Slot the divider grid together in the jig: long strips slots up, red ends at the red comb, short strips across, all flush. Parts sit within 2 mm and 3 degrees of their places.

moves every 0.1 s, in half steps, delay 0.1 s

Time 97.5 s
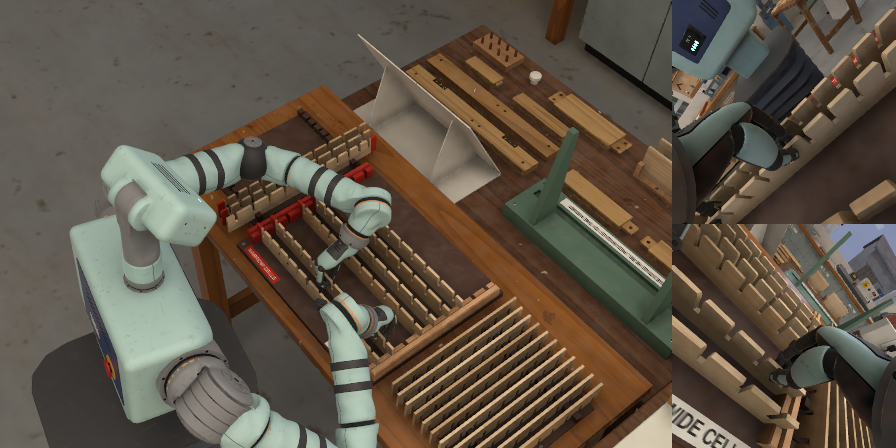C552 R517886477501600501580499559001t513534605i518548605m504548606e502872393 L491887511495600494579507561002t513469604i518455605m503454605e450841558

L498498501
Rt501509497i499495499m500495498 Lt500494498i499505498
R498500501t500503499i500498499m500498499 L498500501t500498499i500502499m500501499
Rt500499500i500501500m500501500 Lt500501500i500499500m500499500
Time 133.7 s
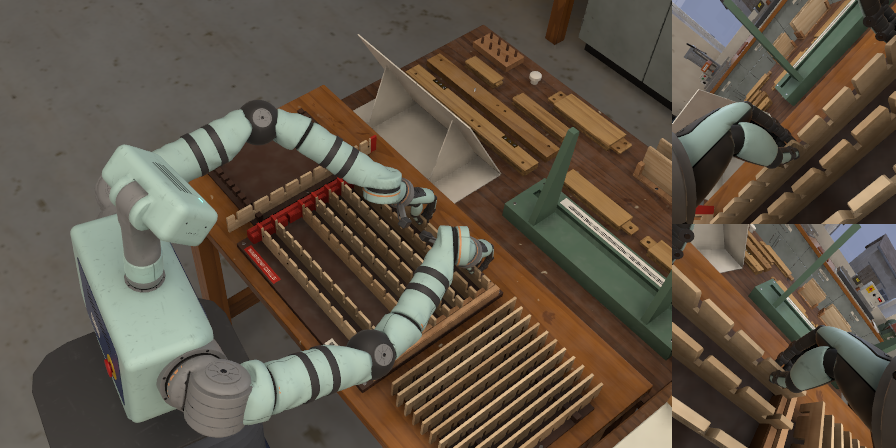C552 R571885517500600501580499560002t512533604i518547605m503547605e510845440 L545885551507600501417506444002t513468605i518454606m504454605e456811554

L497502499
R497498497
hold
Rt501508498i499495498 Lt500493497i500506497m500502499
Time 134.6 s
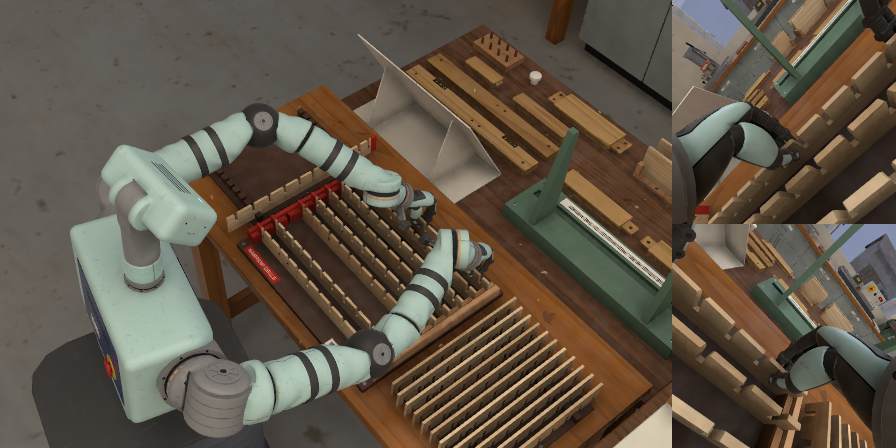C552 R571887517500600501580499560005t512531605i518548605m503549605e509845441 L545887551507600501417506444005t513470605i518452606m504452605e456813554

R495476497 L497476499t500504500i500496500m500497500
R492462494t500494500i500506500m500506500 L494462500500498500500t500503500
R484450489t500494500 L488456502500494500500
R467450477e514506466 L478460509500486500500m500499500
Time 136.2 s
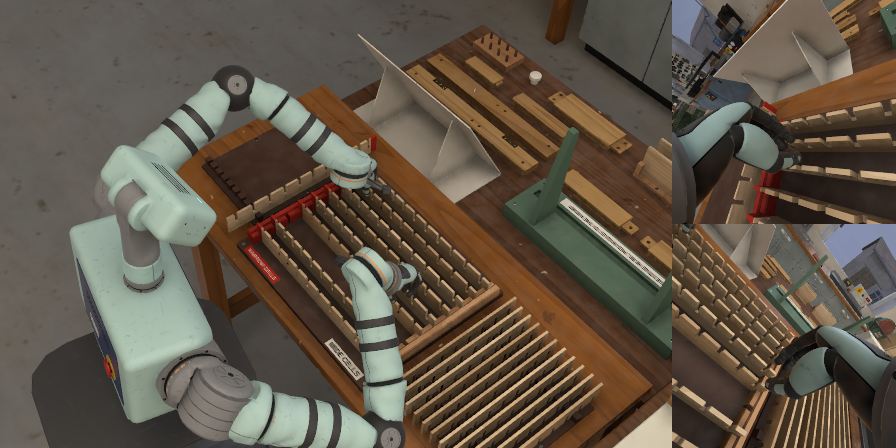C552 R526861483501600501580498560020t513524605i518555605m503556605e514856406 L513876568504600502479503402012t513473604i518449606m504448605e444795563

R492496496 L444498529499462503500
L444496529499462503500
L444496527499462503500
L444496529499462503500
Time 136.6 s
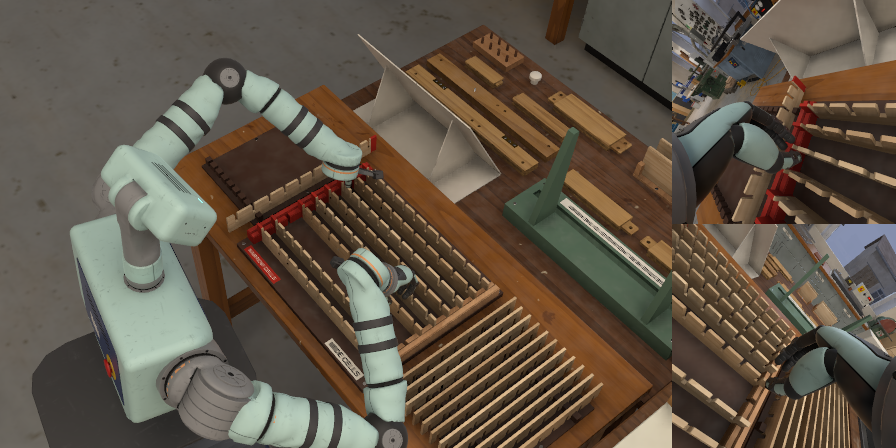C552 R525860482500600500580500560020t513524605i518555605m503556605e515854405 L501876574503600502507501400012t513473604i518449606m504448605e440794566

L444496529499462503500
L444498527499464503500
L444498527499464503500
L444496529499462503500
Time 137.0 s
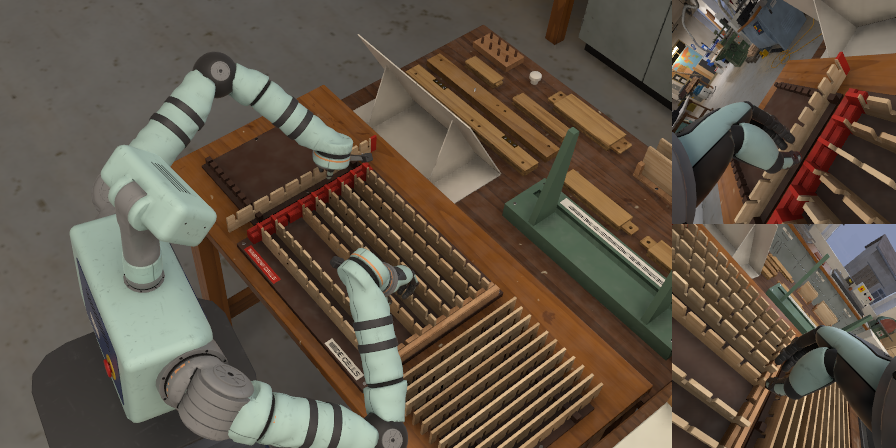C552 R525860482500600500580500560020t513524605i518555605m503556605e515854405 L489876581502600501535500406012t513473604i518449606m504448605e435793569

L447498526499464503500
L456508521499470503500
L465518516499478503500
L480520509500488500500
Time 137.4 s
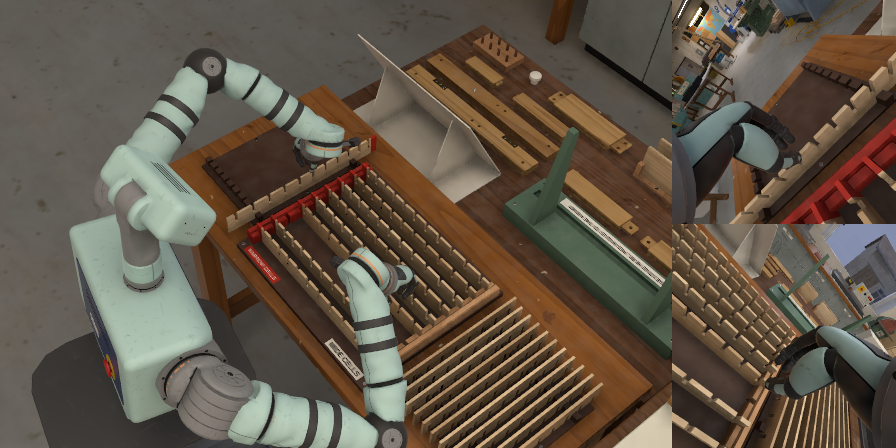C552 R525860482500600500580500560020t513524605i518555605m503556605e515854405 L479878586500600500557500418012t513473604i518449606m504448605e430793573

L491518503500494500500
L496510499
hold
hold
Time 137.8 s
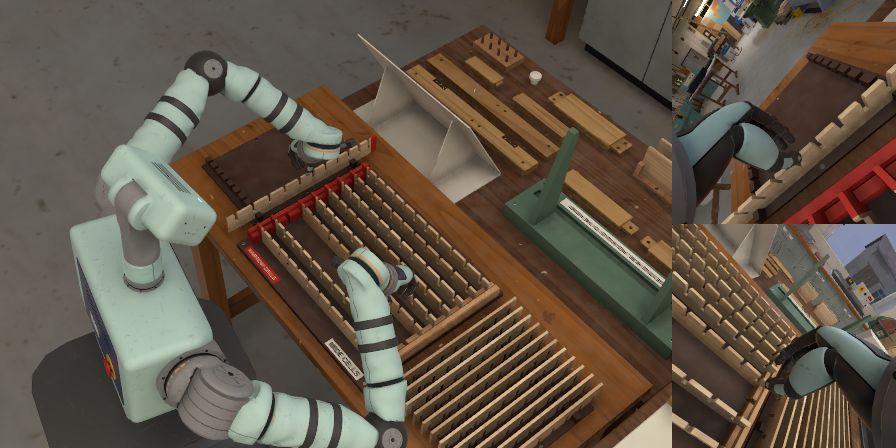C552 R525860483500600500580500560020t513524605i518555605m503556605e515854405 L477882587500600500560500420012t513473604i518449606m504448605e430796574

R497496499
hold
L499496498
R500496500 L501496497
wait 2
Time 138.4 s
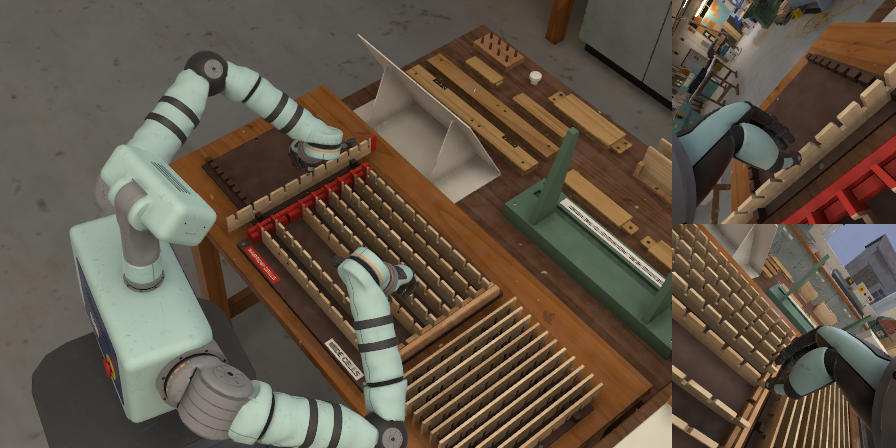C552 R525860483500600500580500560020t513524605i518555605m503556605e515854405 L477881587500600500560500420012t513473604i518449606m504448605e430796574

hold
L497510499
L497524499
L497526499
L497522499t500497500i500504500m500503500
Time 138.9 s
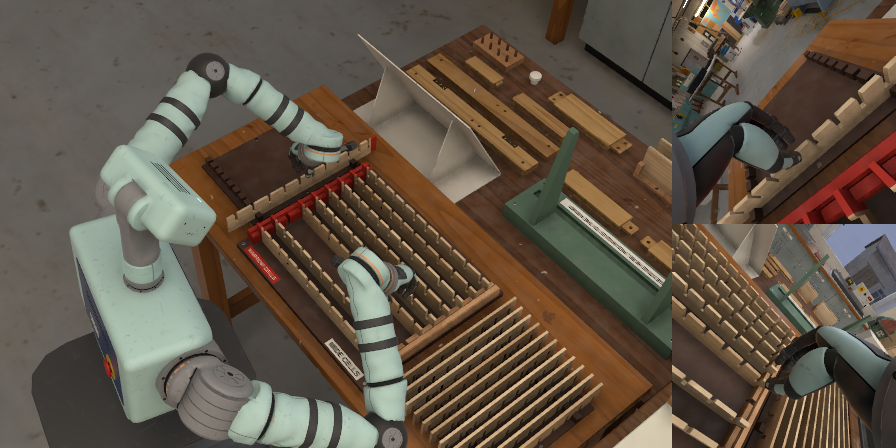C552 R525860483500600500580500560020t513524605i518555605m503556605e515854405 L477884587500600500560500420012t513473604i518449606m504448605e431798574

L497514499t500495500i500506500m500505500
L497506499i500506500
Lt500495500i500507499m500505500
Lt499500500i500502499m500505500
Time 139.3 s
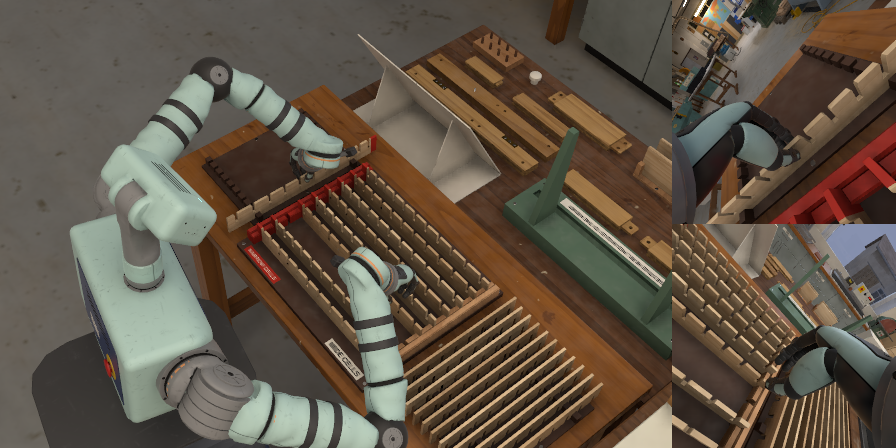C552 R525860483500600500580500560020t513524605i518555605m503556605e515854405 L477888587500600500560500420005t513470605i518453606m504452605e432800574

Lm500503500
Lt500494498i499504499m500500499
Lt501488496i499507498m500500498
Lt501486495i499509497m500502498
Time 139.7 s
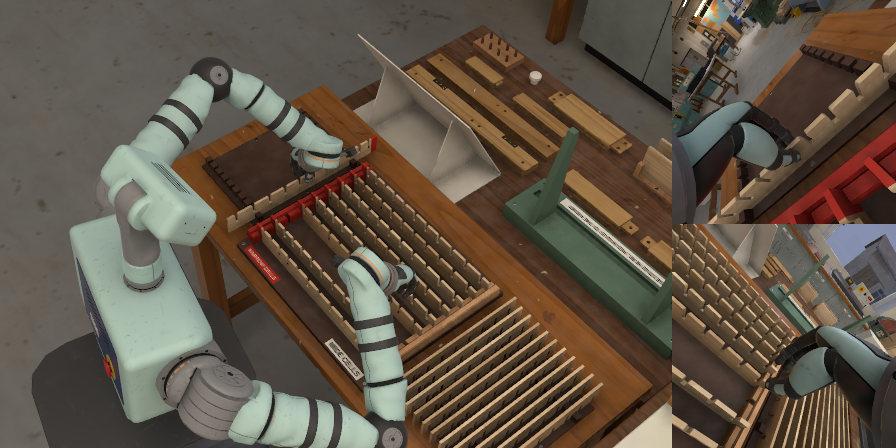C552 R525860483500600500580500560020t513524605i518555605m503556605e515854405 L477888587500600500560500420004t513471605i518455605m503455606e432800574

L497486499
L497470499
L499450498m500503499
L499436498
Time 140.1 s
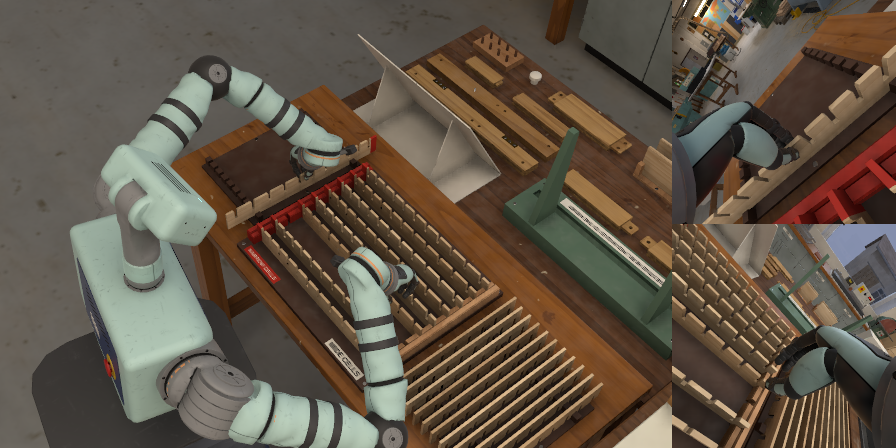C552 R525860483500600500580500560020t513524605i518555605m503556605e515854405 L477886587500600500560500420002t513469604i518455606m503454605e431798574

L497430497500502500500
L497432499
L497446499t502489497m501504498
L499464498
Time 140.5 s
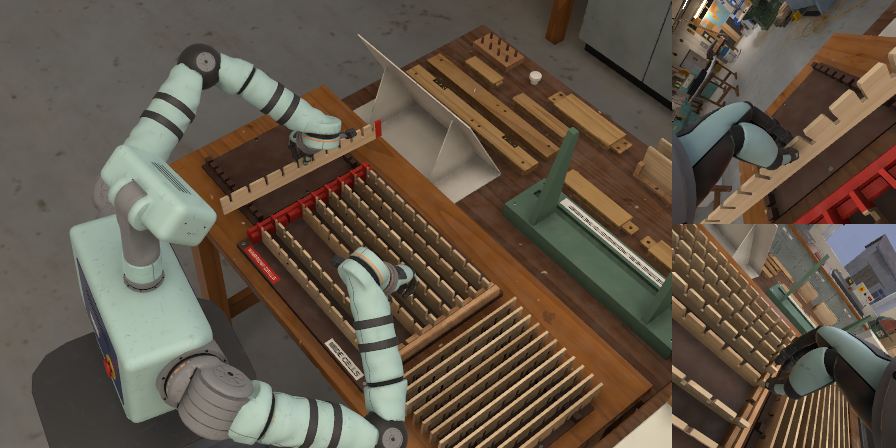C552 R525860483500600500580500560020t513524605i518555605m503556605e515854405 L477872587500600500559500420002t512468604i518455606m503453605e427790573

L499480498
hold
hold
L503496491500494500500
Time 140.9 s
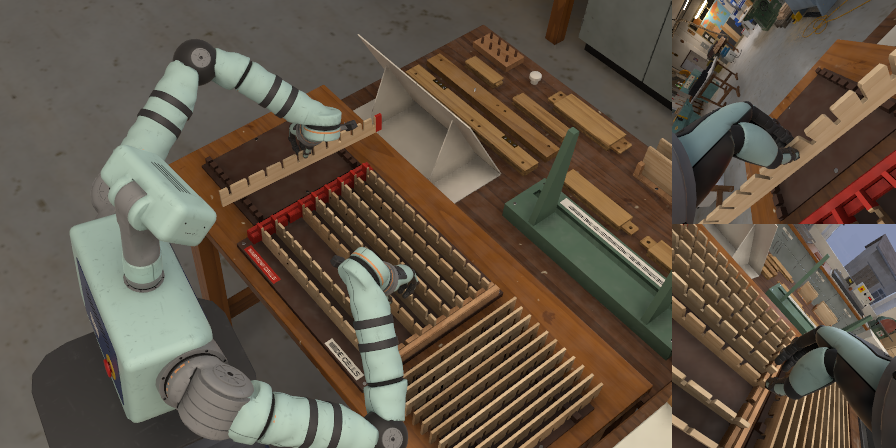C552 R525860483500600500580500560020t513524605i518555605m503556605e515854405 L477867587500600500559500420002t513469605i518455606m504454605e426787572

R497498497 L510494480500486500500
L519492468500478500500
L524490458501470502500
L529488453501466502500
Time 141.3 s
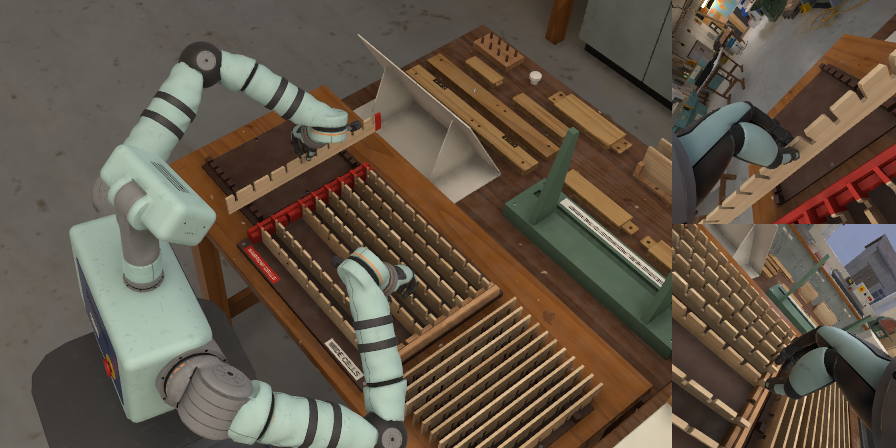C552 R525860483500600500580500560020t513524605i518555605m503556605e515854405 L479867583500600500567500426002t513469605i518455606m504454605e430788570

L530488450501466502500
L530490450501466502500
L528490451500464500500
L528490451500464500500
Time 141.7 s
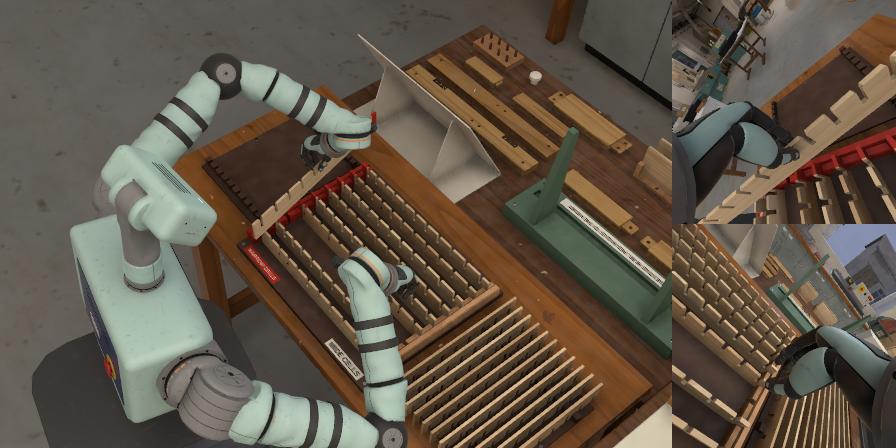C552 R525860483500600500580500560020t513524605i518555605m503556605e515854405 L486865573498600500584502446002t513469605i518455606m504454605e440790564

L529490453498466501500
R497496499 L529490453498466501500
L526490451501464502500
L518494448501464502500
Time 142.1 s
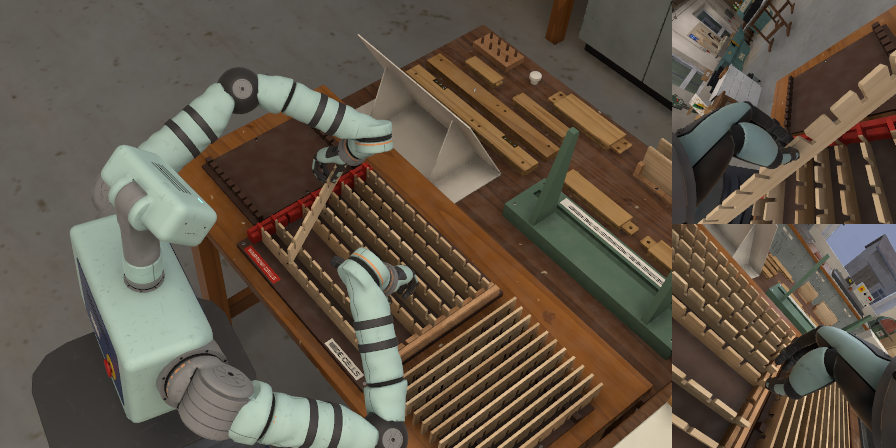C552 R525860483500600500580500560020t513524605i518555605m503556605e515854405 L492864564498600499594502467002t513469605i518455606m504454605e449793557

L512498446500466500500
L505500446500466500500
L501502445498464501500e514528498
L500504443499464503500e507532502
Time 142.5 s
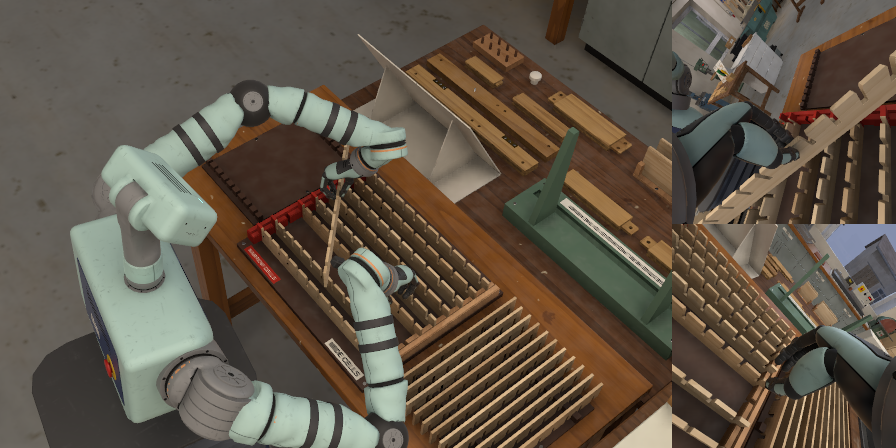C552 R525860482500600500580500560020t513524605i518555605m503556605e515854405 L497863551497600499600503497002t513469605i518455606m504454605e453797553

L501502445501466502500e510528499
L501502445500466500500e505524503
L500502443498464501500t503489496e501522504
L500504443498464501500e504528505
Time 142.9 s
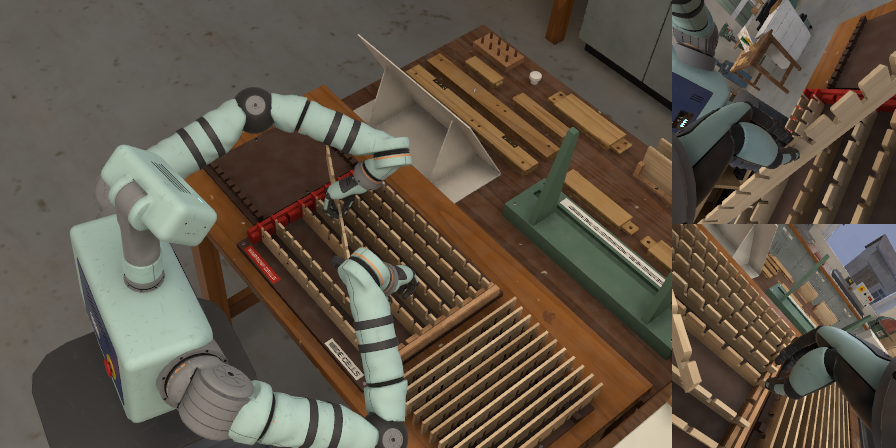C552 R525860483500600500580500560020t513524605i518555605m503556605e515854405 L498864540496600498598504520002t513469605i518455606m504454605e454802554

L500504443498464501500
R497498499 L501502445498464501500
R497500499 L501502445500466500500
R497510499 L501510451500470500500
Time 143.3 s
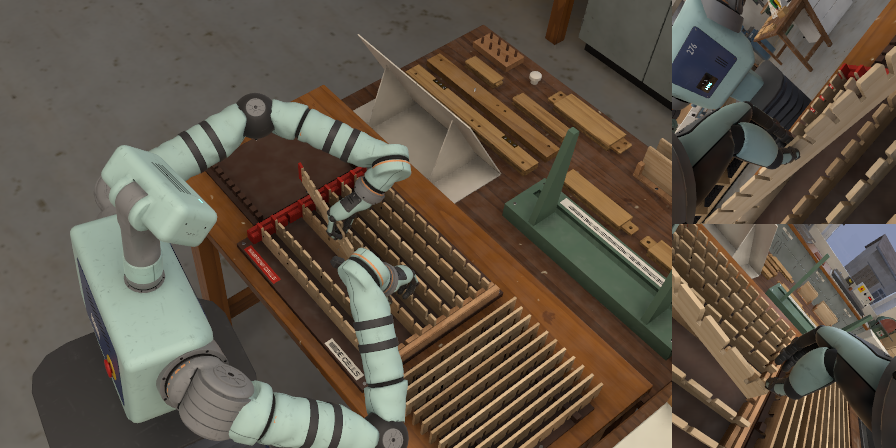C552 R525860482500600500580500560020t513524605i518555605m503556605e515854405 L498866527495600497588506546002t513469605i518455606m504454605e454808555

R496520499 L499518460498474501500
R496530499 L498530475498484501500
R498532501 L497538491
R498526501 L497532497499498498500
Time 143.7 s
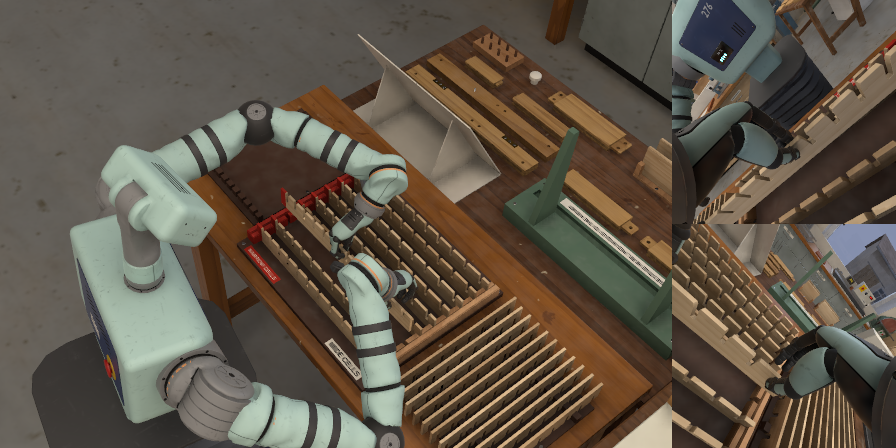C552 R525864482500600500580500560020t513524605i518555605m503556605e513858404 L499869517495600496577506564002t513469605i518455606m504454605e455814556

R497516499 L497522499
R497506499 L497510499
hold
hold
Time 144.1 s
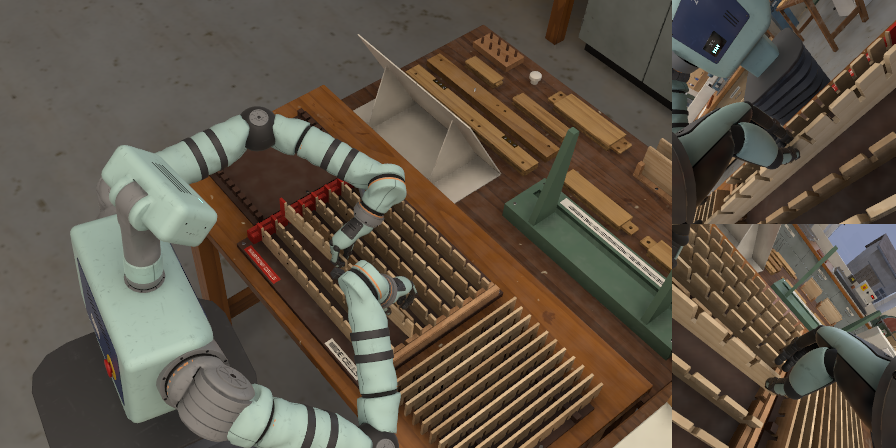C552 R525870482500600500580500560020t513524605i518555605m503556605e511861403 L499876517495600496576506565002t513469605i518455606m504454605e455817556

hold
hold
L496498501
hold
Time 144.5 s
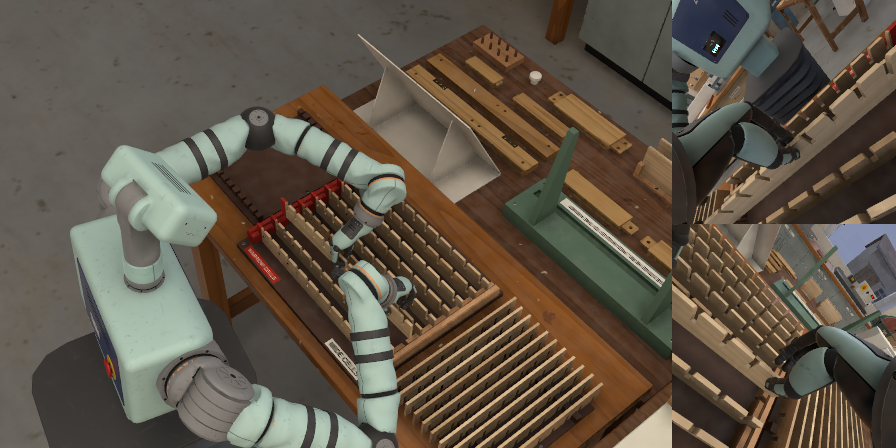C552 R525870482500600500580500560020t513524605i518555605m503556605e511861403 L499876517496600496576506565002t513469605i518455606m504454605e455817556

hold
L496496499
hold
hold
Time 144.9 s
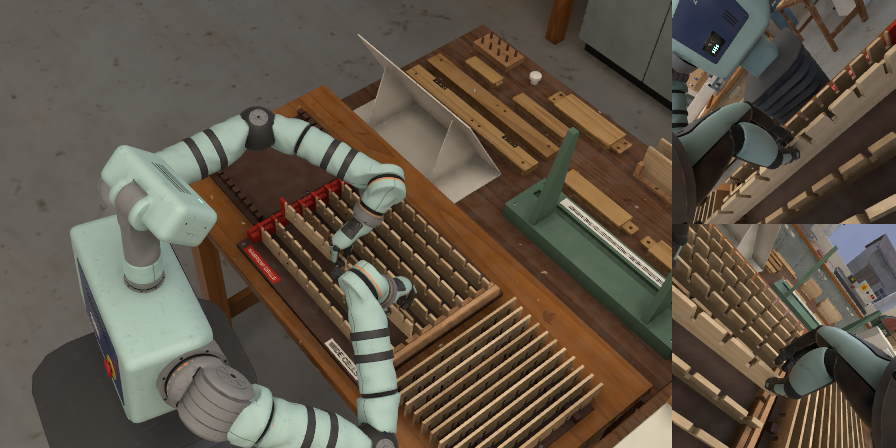C552 R525870482500600500580500560020t513524605i518555605m503556605e511861403 L499876517496600496576506565002t513469605i518455606m504454605e455817556

R496506499498500501500 L497500499500502500500
R496516499 L497502499500506500500
R498526501 L499500498502506499500
R498532501499498498500t500503500i500498500m500498500 L499498498502504499500
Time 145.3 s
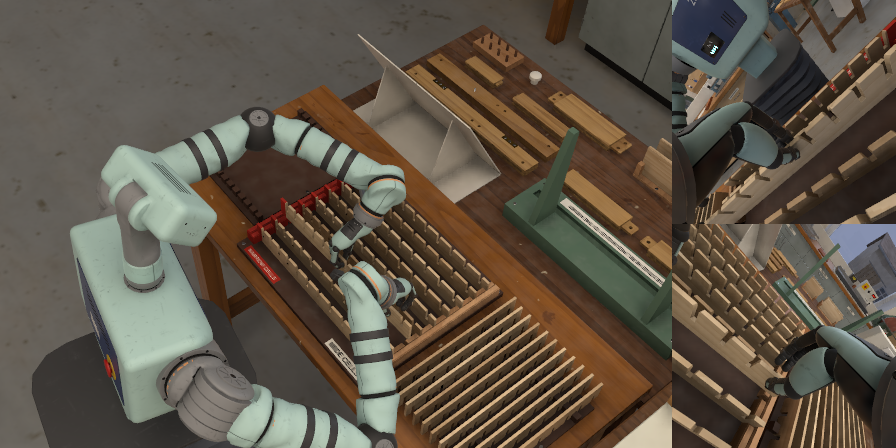C552 R525872482500600499580501560020t513524605i518555605m503556605e510862403 L499877517495600496577506563002t513469605i518455606m504454605e455817556

R497524499t500505500i500496500m500495500 L497498499
R497510499t500505500 L496498499
Rt500505500i500496500m500495500
Rt500505500i500496500m500495500
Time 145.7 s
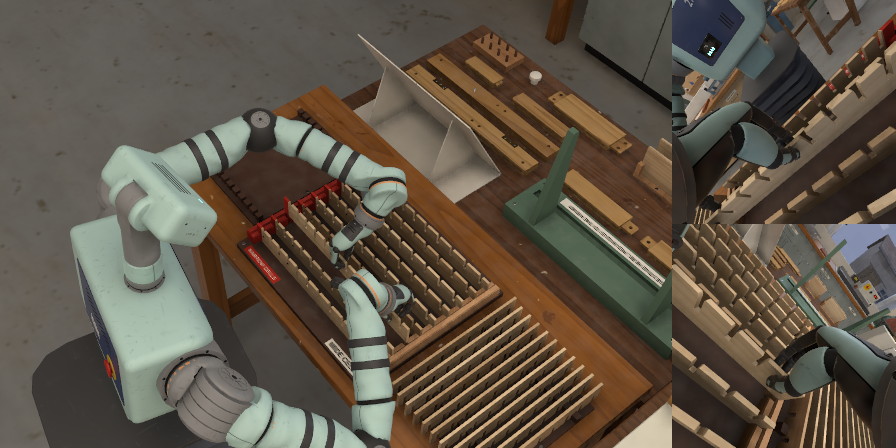C552 R525877482500600499580500561014t513527605i518553605m503553605e508865401 L499877517496600496578506562002t513469605i518455606m504454605e456817555

Rt500505500i500496500m500495500
Rt500505500i500496500m500495500
Rt499500500i500496500m500500499
Rt500500499i500495500m500500499
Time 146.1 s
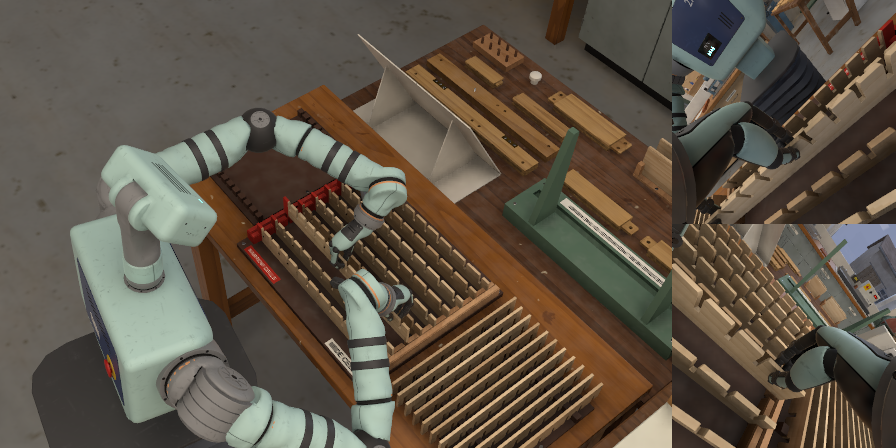C552 R525877483500600499580500561004t513531605i518548605m503547606e508866401 L499877517496600496578506562002t513469605i518455606m504454605e456817555

Rt500506498i500499499m500498499
Rt501512496i500497498m500496499
Rt501515495i499495497m500495499
Rt501513496
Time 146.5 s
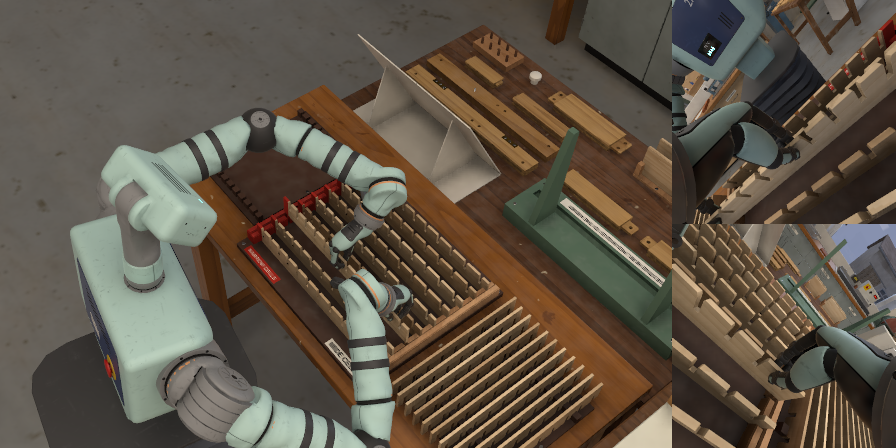C552 R525877483500600499580500561003t513532605i518547605m503547605e508866401 L499877517496600496578506562002t513469605i518455606m504454605e456817555

Ri499493498
Rm501494498
R497498499m501494497
L497498499501500497500
R497500499501502497500e492510503 L497500499
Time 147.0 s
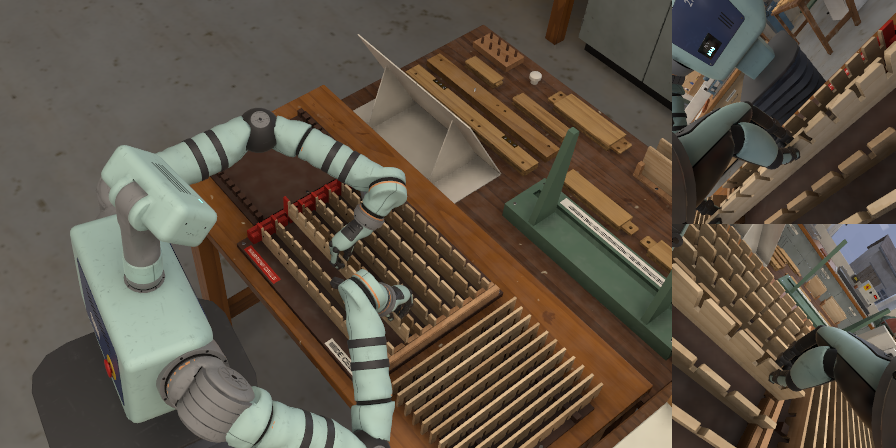C552 R525877482500600499580500561002t513533605i517547605m504547606e508866401 L499877517496600497578505562002t513469605i518455606m504454605e456817555

L496500499501502497500
R497500499501500497500 L496500499
R497504499 L497504499499500498500
R497508499 L497508499
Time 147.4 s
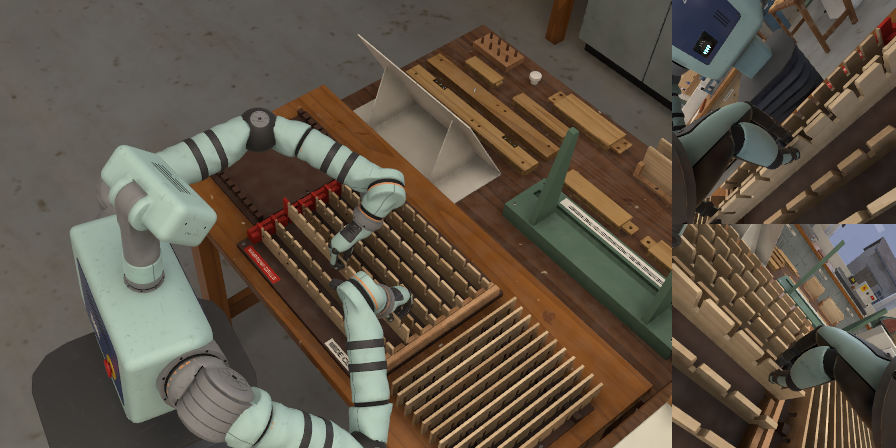C552 R525878482502600500580498560002t513533605i517546605m504547605e507867401 L499878517497600497579504562002t513469605i518455606m504454605e455817555

R497512499 L498512501
R497514499 L498514501t501489496i499508497
R497518499 L496516499
R496520499 L496520499
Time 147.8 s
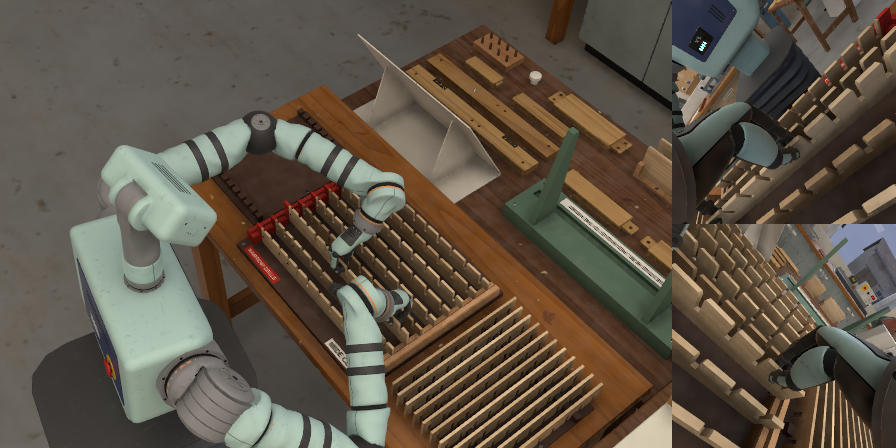C552 R525882482502600500580498560002t513533605i517547605m504547605e506869400 L499882517497600497579504562002t513469604i518455606m504454605e455819555

R496520501 L497522499
R498520501 L497520499
R497512499 L498510501
hold
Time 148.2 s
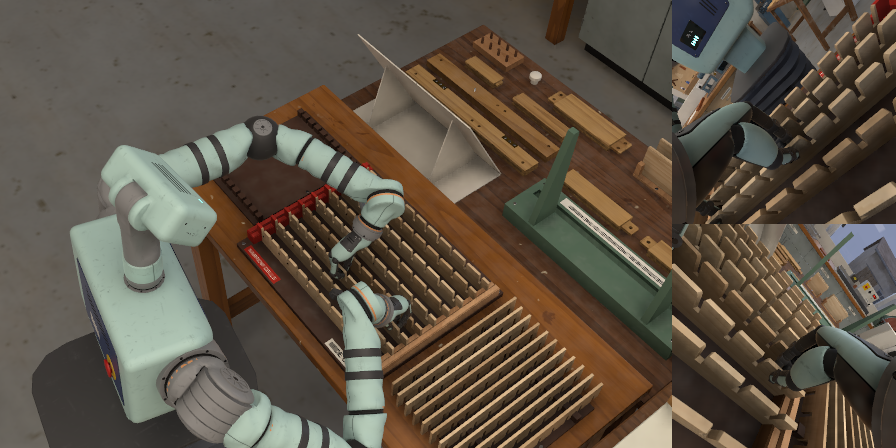C552 R525887482502600500580498560001t513533605i517547605m504547605e504871399 L499887517497600497579504562002t513469604i518455606m504454605e456822555

L497498499
hold
Rt501509497i500496498m500496498 Lt501492498i500506498m500503499
Rt500503499i500498499m500498499 L498500501t500497499i500502499m500501499
R498500501t500499500i500501500m500501500 Lt500501500i500499500m500499500
Rt500499500i500501500m500501500 Lt500501500i499499500
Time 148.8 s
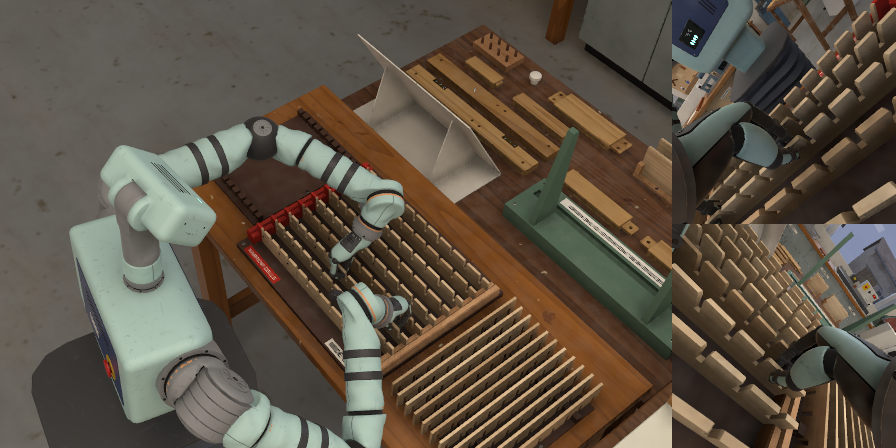C552 R525887482502600500580498560003t513532605i517547605m503547605e503871399 L499887517498600497579504562003t513469605i518454606m504454605e456823555

Rt500498500i500502500m500502500 L497498499t500502500i500498500m500498500
R497488499t500498500i500502500m500502500 L497488499t500502500i500498500m500497500
R497476499t500496500i500504500m500504500 L497476499m500498500
R499462498500498500500t500496500i500503500m500503500 L496458499t500507500i500491500m500493500
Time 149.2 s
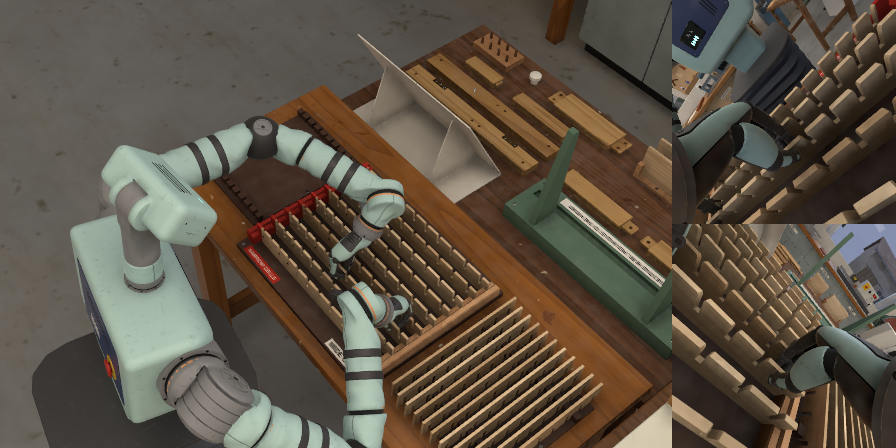C552 R525886482502600500580498560007t513530605i517549605m503549605e504871399 L499886517498600497579504562007t513471605i518452606m504451605e456822555

R503452497500494500500m500501500 L496440499t500505500i500492499
R513454496500486500500t500499500 L497422499
R525464492500478500500 L498412501
R534472487500472500500 L497418499
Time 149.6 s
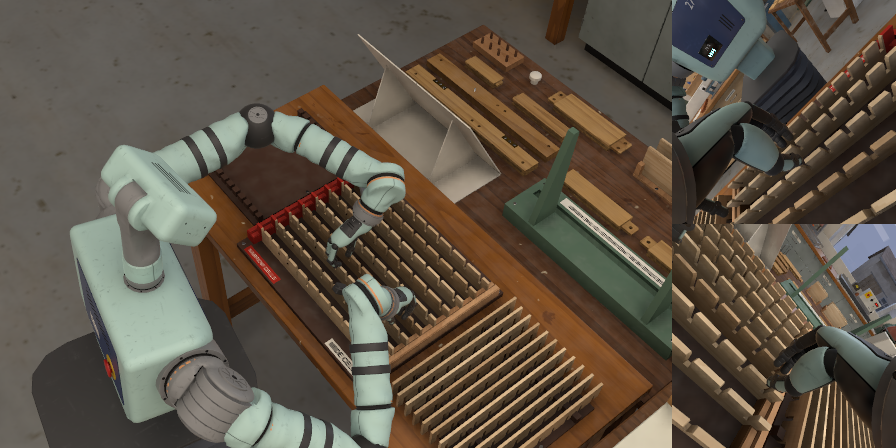C552 R527877482502600500575498566013t512527605i517552605m503552605e507866399 L499872517498600497579503562019t513476605i518444605m504445605e455815556

R539478485500466500500i500499500 L497430499
R541482484501462502500 L497456499
R539482485501462502500 L497478499
R540480487500464500500
